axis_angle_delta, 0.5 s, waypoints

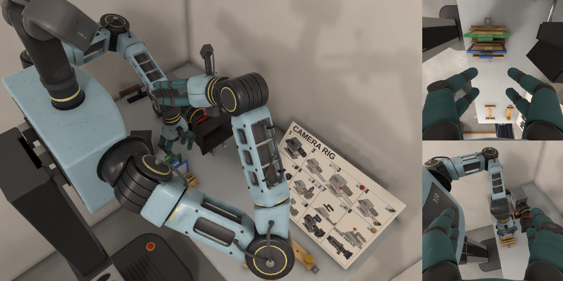R 282 -108 586, 4 84 -54, 96 -18 -22, 112, tips 19 -66 131, 19 66 131, -19 66 131, -19 -66 131. L 309 -2 222, 1 -14 -99, 100 0 1, 44, tips 19 30 131, 19 -30 131, -19 -30 131, -19 30 131. Base. Camera -53 -579 1113, 41 47 -78, 75 -66 0

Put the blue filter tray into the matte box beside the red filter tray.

right position: 0.0 0.0 0.0; rotation: 0.15 -0.93 -0.33 0.1
left position: -1.5 -0.3 -7.8; rotation: 0.51 0.86 -0.09 0.8; gripper: 4.4; thumb: 0.0 0.0 0.0; index: 0.0 0.0 0.1; middle: 0.0 0.0 0.0; ring: 0.0 0.0 0.0
base: 0.0 0.0 0.0
